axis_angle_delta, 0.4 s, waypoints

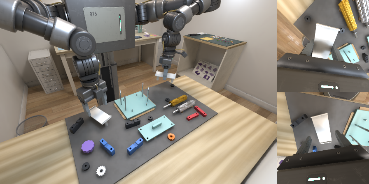R 430 -187 101, 0 0 -100, -40 92 0, 80. L 383 244 127, 1 0 -100, 67 -74 1, 55. Base. Camera 880 -238 497, -69 41 -59, 50 87 1

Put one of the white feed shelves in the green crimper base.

right position: 0.0 0.0 0.0
left position: 2.7 -6.7 4.4; rotation: 0.00 0.03 1.00 14.6; gripper: 4.5
base: 0.0 0.0 0.0
